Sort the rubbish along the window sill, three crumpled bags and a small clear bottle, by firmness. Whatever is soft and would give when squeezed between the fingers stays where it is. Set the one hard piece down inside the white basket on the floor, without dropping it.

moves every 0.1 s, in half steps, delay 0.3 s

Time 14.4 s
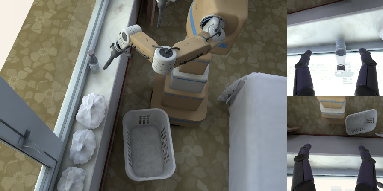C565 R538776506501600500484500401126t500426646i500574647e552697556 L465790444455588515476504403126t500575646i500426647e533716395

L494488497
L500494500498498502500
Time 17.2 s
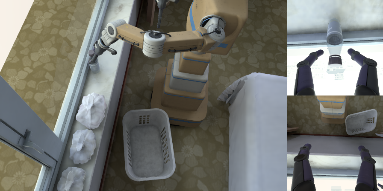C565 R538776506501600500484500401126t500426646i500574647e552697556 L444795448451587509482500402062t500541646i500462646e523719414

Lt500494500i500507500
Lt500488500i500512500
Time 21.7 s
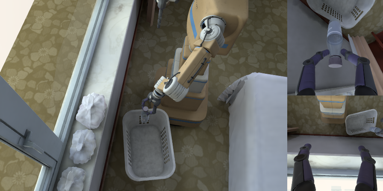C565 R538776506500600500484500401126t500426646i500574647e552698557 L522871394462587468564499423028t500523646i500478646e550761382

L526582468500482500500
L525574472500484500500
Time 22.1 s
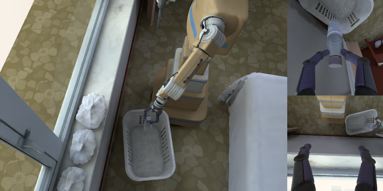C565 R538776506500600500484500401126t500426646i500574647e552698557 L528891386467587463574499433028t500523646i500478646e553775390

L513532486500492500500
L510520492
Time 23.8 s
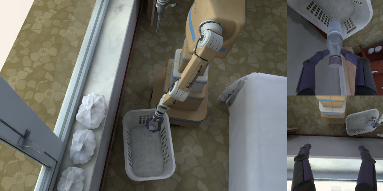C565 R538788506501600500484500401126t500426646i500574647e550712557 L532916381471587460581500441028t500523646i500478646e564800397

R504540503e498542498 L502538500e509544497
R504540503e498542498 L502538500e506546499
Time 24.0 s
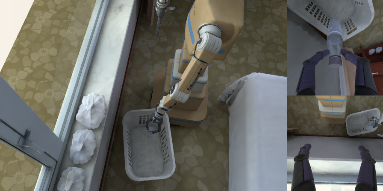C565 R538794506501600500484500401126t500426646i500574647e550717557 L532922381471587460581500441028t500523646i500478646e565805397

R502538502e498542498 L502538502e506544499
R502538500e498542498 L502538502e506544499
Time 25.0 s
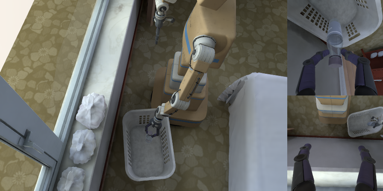C565 R538815506501600500484500401126t500426646i500574647e549740557 L532944381471587460581500441028t500523646i500478646e569829396

R502544502e494548497 L502538500e508546501
R502542500500500500500e496546497 L502536500e508544499
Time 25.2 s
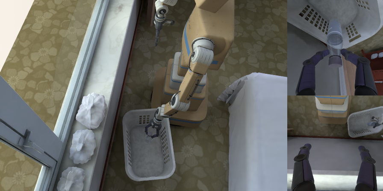C565 R537820506501600500484500401126t500426646i500574647e549744557 L532948381471587460581500441028t500523646i500478646e570834395

R504542501500500498500e496544497 L500536502e506544499
R502540502e496544497 L500534500e509544496
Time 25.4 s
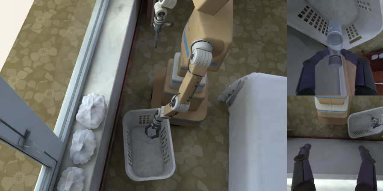C565 R537825506502600500484500401126t500426646i500574647e548750557 L532953381471587460581500441028t500523646i500478646e571839395

R502534502500500498500e498542500 L502530502e510540490
R502524502e498532498 L500520500e510530490
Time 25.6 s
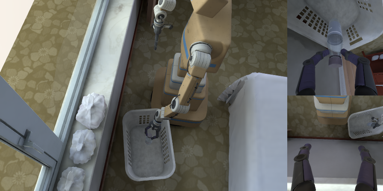C565 R537830506502600500484500401126t500426646i500574647e548754557 L532957381471587460581500441028t500523646i500478646e571843395

R502514502 L500510502e511520498
L500500500e509510504
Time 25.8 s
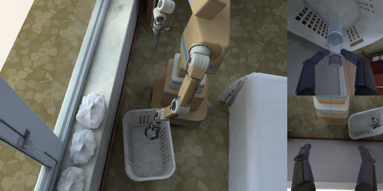C565 R537835506503600500484500401126t500426646i500574647e547759557 L532961381471587460581500441028t500523646i500478646e573848394

hold
hold
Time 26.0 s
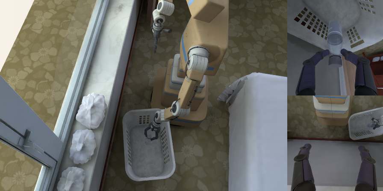C565 R537837506503600500484501401126t500426646i500574647e547761557 L532963381471587460580500441028t500523646i500478646e574850393

hold
R504502501498500500500 L502500502
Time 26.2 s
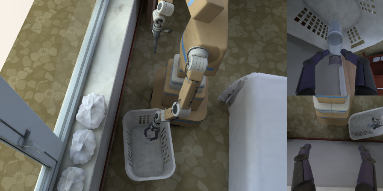C565 R537837506503600500484501401126t500426646i500574647e547761557 L532963381471587460581500441028t500523646i500478646e575850393

R504510501e498512500 L502508500e498512502
R502498502e500500498 L502496500e500500502
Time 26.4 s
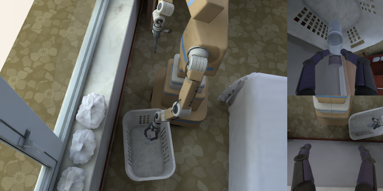C565 R537837506503600500484501401126t500426646i500574647e547761557 L532963381470587460581500441028t500523646i500478646e575850393

Re501494496
hold
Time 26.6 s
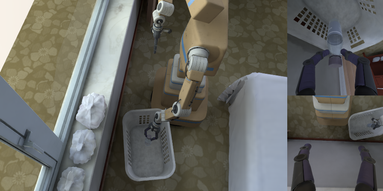C565 R537839506504600499484500401126t500426646i500574647e547762557 L532965381471587460580500441028t500523646i500478646e575851393

hold
hold
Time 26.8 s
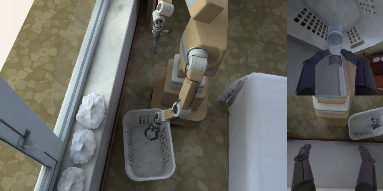C565 R537837505503600499484500401126t500426646i500574647e547761557 L532963381470587460581500441028t500523646i500478646e575850393

R504498503
R504502513
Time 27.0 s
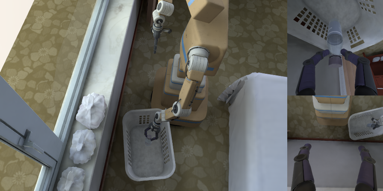C565 R537837506504600499484500401126t500426646i500574647e547761557 L532963381470587460580500441028t500523646i500478646e575850394

R502508525e496498520
R498516542e498492534
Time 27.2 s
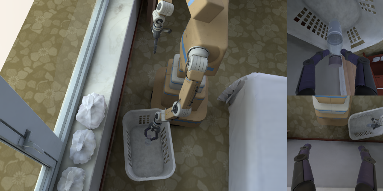C565 R537838506503600499484500401126t500426646i500574647e547761557 L532963381470587460580500441028t500523646i500478646e575850394

R498522557e499486549
R499530573500500500500e503482562
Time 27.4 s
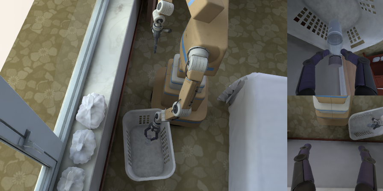C565 R537839509503600499484500401126t500426646i500574647e546761560 L532963381470587460580500441028t500523646i500478646e575850394

R499534583e506480566
R499534583e504492566
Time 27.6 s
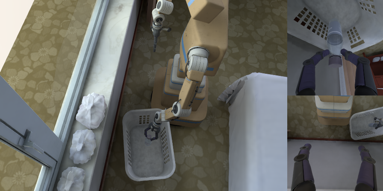C565 R537842515503600499484500401126t500426646i500574647e546760565 L532963381470587460580500441028t500523646i500478646e575850393

R499528575
R497524562
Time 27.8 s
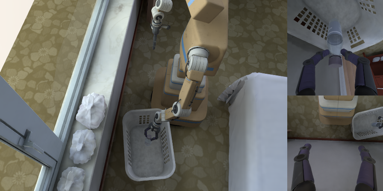C565 R536845522503600500484500401126t500426646i500574647e547757573 L532963381470587460580500441028t500523646i500478646e575850393

R499520551
R502514535
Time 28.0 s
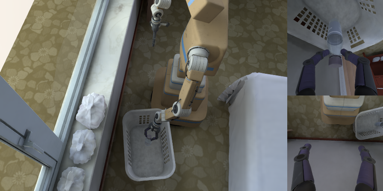C565 R536849532503600499484500401126t500426646i500574647e547758580 L532963381470587460580500441028t500523646i500478646e575850393

R500508522
R502504513
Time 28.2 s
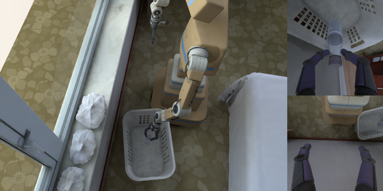C565 R535851536503600499484500401126t500426646i500574647e547760585 L532963381470587460580500441028t500523646i500478646e575850393

hold
R502498502
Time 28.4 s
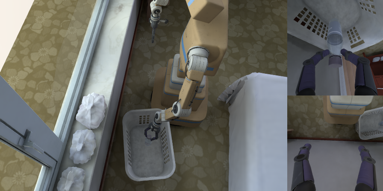C565 R535852539503600499484500401126t500426646i500574647e547760587 L532963381470587460580500441028t500523646i500478646e575850393

hold
hold
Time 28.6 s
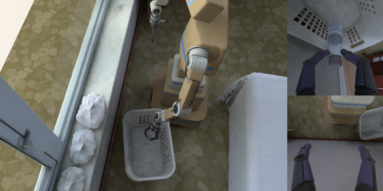C565 R535852539503600500484500401126t500426646i500574647e547760587 L532963381470587460580500441028t500523646i500478646e575850393

R502502500 L502502502
R502512500e491528503 L502510502e506518503
R502522502e489548506 L502520502e510530500
R502532502e488560508 L502532500e510540500
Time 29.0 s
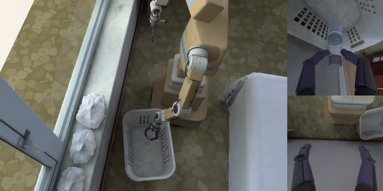C565 R535853539503600500484500401126t500426646i500574647e547761587 L532964381470587460580500441028t500523646i500478646e575851394

R502540502e487562504 L502538498e508546503
R504548501e486566501 L502546498e506552511
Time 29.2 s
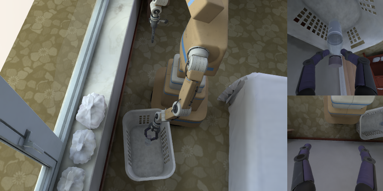C565 R535856539504600499484500401126t500426646i500574647e545766588 L532967381471587460581500441028t500523646i500478646e576854394

R504550501500500500500e486566501 L502548500e504552513
R502546500e487562502 L504544503e502550511
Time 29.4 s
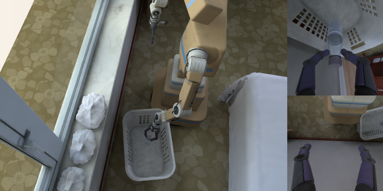C565 R535859539504600499484500401126t500426646i500574647e544772589 L532970381471587460581500441028t500523646i500478646e577859394

R502538502e492552501 L502536500e504542503
R502538502e492550501 L502536500e502542500
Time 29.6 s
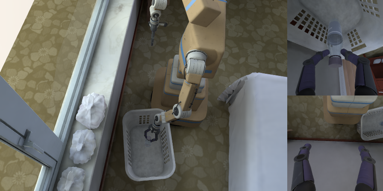C565 R535864539504600499484500401126t500426646i500574647e543780589 L533975381471587460581500441028t500523646i500478646e577864396

R502540500e492552501 L502538500500500500500e502544502
R502538500e492552501 L500536500e502542500
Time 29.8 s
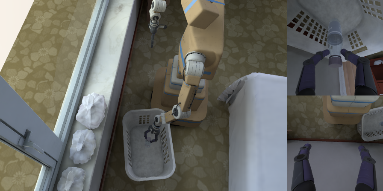C565 R535869539504600499484500401126t500426646i500574647e542785589 L533980381471587460580500441028t500523646i500478646e578869396

R504540501e490554500 L502538500e502544502
R504538503e491552503 L502538500e502544502
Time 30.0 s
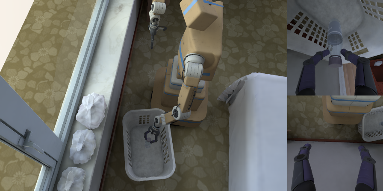C565 R535874539504600500484500401126t500426646i500574647e541791589 L533985381471587460580500441028t500523646i500478646e578873396

R502538502e492550501 L502536502e502542500
R502538500e490550500 L502536502e502542502
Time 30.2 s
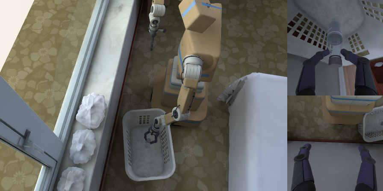C565 R535878539504600499484500401126t500426646i500574647e540796590 L533989381471587460581500441028t500523646i500478646e578878396

R502540500e490550500 L502538500e500542502
R502536500e492548501 L502536500e500542498
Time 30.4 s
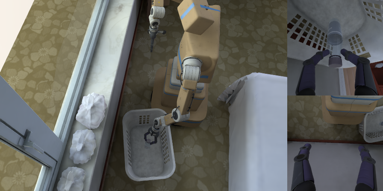C565 R535883539504600499484500401126t500426646i500574647e539802590 L533994381471587460581500441028t500523646i500478646e579882396

R502540502e490550500 L500538500e502544502
R502538502e492546501 L500536500e502542502
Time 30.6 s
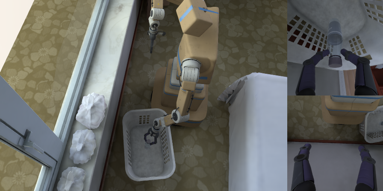C565 R535888539504600499484500401126t500426646i500574647e538807590 L533999381471587460581500441028t500523646i500478646e579887396

R502538500e492542501 L502536500e502542500
R502538500e492542501 L502538500e502544500
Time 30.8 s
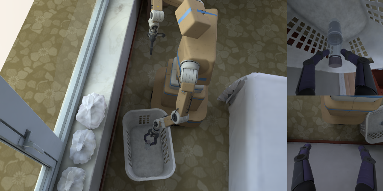C565 R535891539504600499484500401126t500426646i500574647e537812590 L533999381471587460581500441028t500523646i500478646e579892396

R502538500e492544501 L500538500e502544502
R502540500e492544501 L498538500e499544504
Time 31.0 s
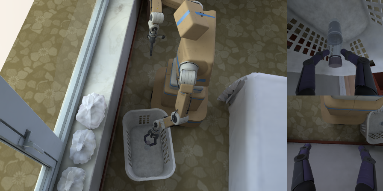C565 R535896539504600500484500401126t500426646i500574647e536817590 L533999381471587460581500441028t500523646i500478646e579896396

R502538500e492542501 L498536500e502542502
R502538502e492542501 L500536502e502544502
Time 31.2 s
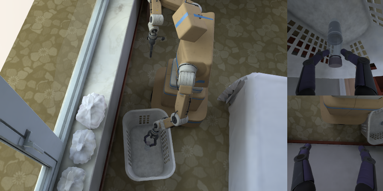C565 R535900539504600500484500401126t500426646i500574647e535822590 L533999381471587460581499441028t500523646i500478646e580901396

R502534502e492538501 L500532502e504540499
R502526502e494532501 L498524502e507536493
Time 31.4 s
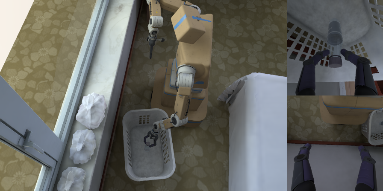C565 R535906539504600499484500401126t500426646i500574647e534826590 L533999381471587460581500441028t500523646i500478646e580905397

R502514500e496522499 L498514500e507526495
L498502500e506512501
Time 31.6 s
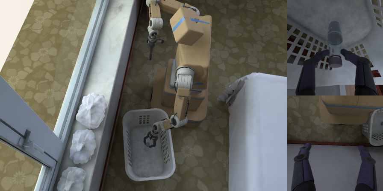C565 R535909539504600500484500401126t500426646i500574647e533830590 L533999381471587460581500441028t500523646i500478646e580910396

L498498500500500502500
L500498500
